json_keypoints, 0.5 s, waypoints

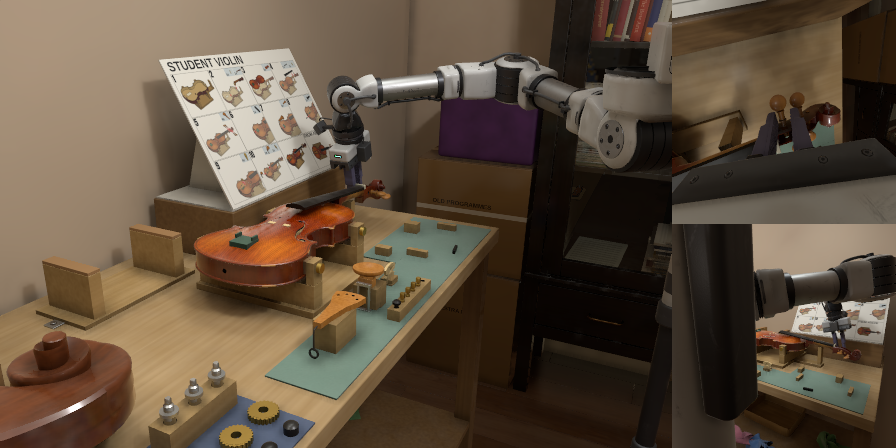R 793 -193 87, -3 -26 -96, -13 -96 26, 19. Base. Camera 342 1081 464, 34 -88 -33, -93 -36 0
{"arm": {"points": [796.3, -162.1, 202.4, 795.1, -174.9, 81.5, 790.2, -211.8, 91.6]}, "base": [0.0, 0.0, 0.000]}

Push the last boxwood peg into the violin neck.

{"arm": {"points": [807.1, -157.4, 210.3, 805.9, -168.3, 89.0, 800.7, -208.4, 99.9]}, "base": [0.0, 0.2, 0.000]}
